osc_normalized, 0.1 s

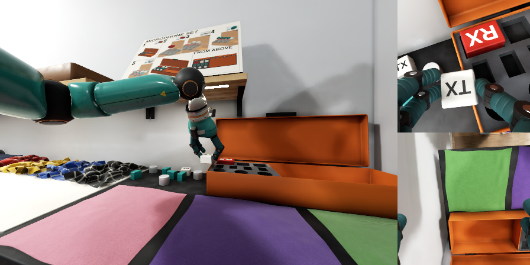R 394 -318 341, 0 0 -100, 0 100 0, 126, tips 0 -75 146, 12 74 147, -12 74 147. L 614 103 111, 62 -9 -78, -33 -93 -16, 36, tips 0 21 148, 12 -34 147, -12 -31 151. Base. Head 15 0. Camera 178 23 182, 97 26 0, 26 -97 0

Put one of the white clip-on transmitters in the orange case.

[0.000, 0.000, 0.000, 0.000, 0.000, 0.000, -1.00, 0.000, 0.000, 0.000, 0.000, 0.000, 0.000, 0.000, 0.000, 0.000, 0.022, -0.095, 0.006, 0.006, 0.003, 0.031, 0.67, 0.000, 0.000, 0.000, 0.000, 0.000, 0.000, 0.000, 0.000, 0.000, 0.000, 0.000, 0.000, 0.000, 0.000]
